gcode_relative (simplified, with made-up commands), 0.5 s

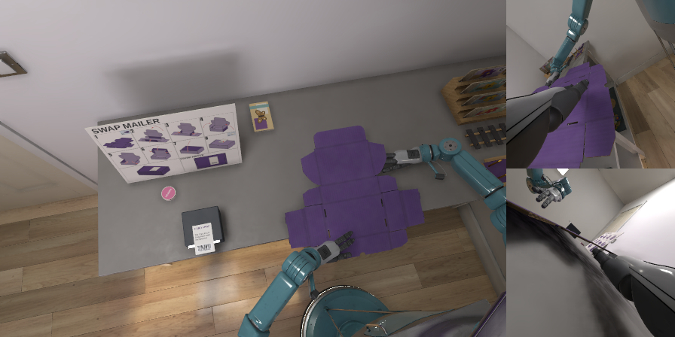R 625 -223 774, 15 49 -86, 25 82 52, 29, tips 55 104 75, 27 143 97, 4 153 102. L 397 114 797, 3 -13 -99, -23 96 -14, 30, tips 55 -104 74, 27 -144 97, 5 -154 101. Base. Camera 386 373 1812, 34 -11 -93, -31 -95 0

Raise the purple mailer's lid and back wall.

T1 G91 G1 X0.0 Y0.0 Z0.0 A0.0 B0.0 C0.0 S29.4
T1 M100 (index) 0.0 0.0 -1.0
T2 G91 G1 X36.4 Y-15.1 Z-16.1 A-2.8 B-0.3 C12.4 S29.9
